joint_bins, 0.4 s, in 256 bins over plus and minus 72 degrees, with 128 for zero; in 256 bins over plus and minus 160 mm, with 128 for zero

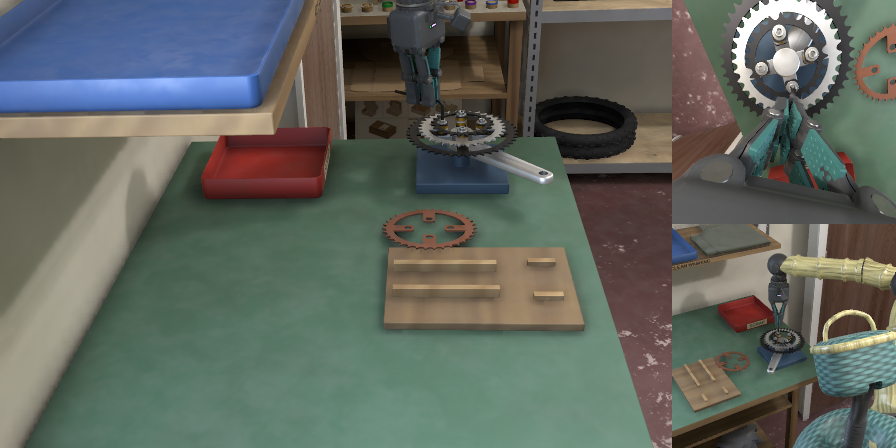R joints 145 51 34 92 -56 -86 69, 730 -456 138, -7 2 -100, 73 69 -4, 4. Torso joints 452. Camera 1052 818 667, -11 -86 -51, -99 16 -6

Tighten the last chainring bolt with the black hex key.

131 129 124 129 131 130 152 0 129
